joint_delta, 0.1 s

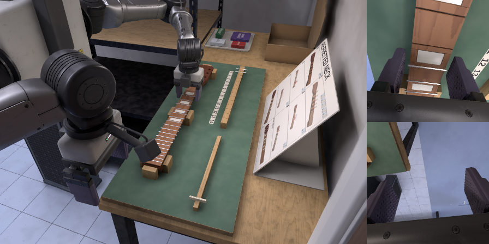R joints 117 68 -101 129 -74 94 -119, 380 -300 274, 0 0 -100, 0 -100 0, 94. L joints 69 65 -86 132 74 -85 -24, 366 275 69, 0 0 -100, 100 -2 0, 59. Torso joints 336. Base. Camera 606 -572 638, -23 75 -62, 96 29 -1

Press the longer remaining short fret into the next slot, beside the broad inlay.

L506503505503509494498500 B500500500
